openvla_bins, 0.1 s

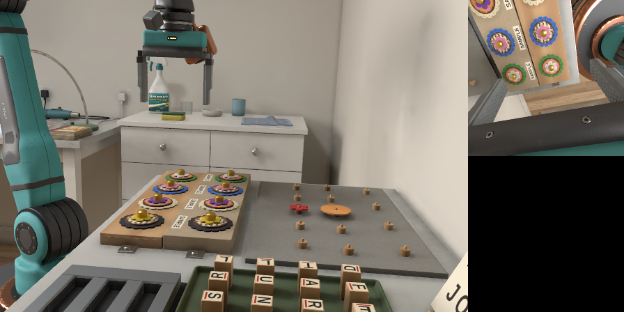R -112 -112 861, -3 98 20, -99 -6 10, 110. Camera 264, 3 -98 -21

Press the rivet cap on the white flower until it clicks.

done
